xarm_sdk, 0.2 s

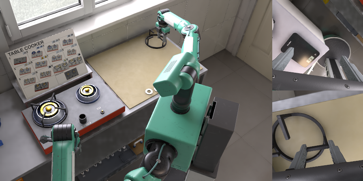R 382 -913 77, -1 0 -100, -84 55 1, 50. L 406 309 322, 0 0 -100, 0 -100 0, 110. Base. Camera -18 764 1428, 22 -63 -75, -93 -36 3
right.set_servo_cartesian([382.5, -912.7, 77.3, 179.7, -0.2, -123.2])
right.set_gripper_position(386)
left.set_servo_cartesian([406.0, 309.4, 322.3, -179.9, 0.1, 0.0])
left.set_gripper_position(850)
base.move(0.0, 0.0, 0.0)

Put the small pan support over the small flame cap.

right.set_servo_cartesian([383.3, -907.9, 89.8, 179.7, -0.2, -123.3])
right.set_gripper_position(308)
left.set_servo_cartesian([406.0, 309.3, 322.4, -180.0, 0.1, 0.0])
